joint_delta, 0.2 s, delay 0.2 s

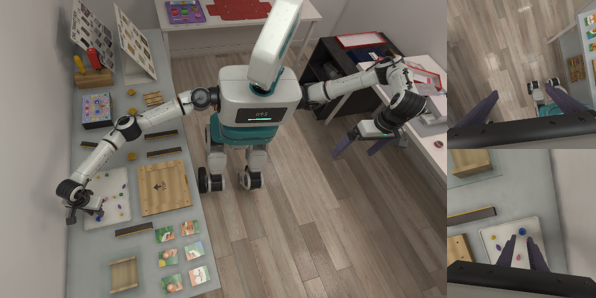R joints 55 72 -43 47 -107 93 -16, 401 -695 51, 0 0 -100, -22 -97 0, 31. L joints -18 140 49 88 139 -106 35, 378 275 425, 0 0 -100, 0 -100 0, 128. Torso joints 308. Base. Camera 748 -304 1121, -50 15 -85, 11 99 10

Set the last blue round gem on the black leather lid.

R504491497487494493505503 L499500500499500500500500
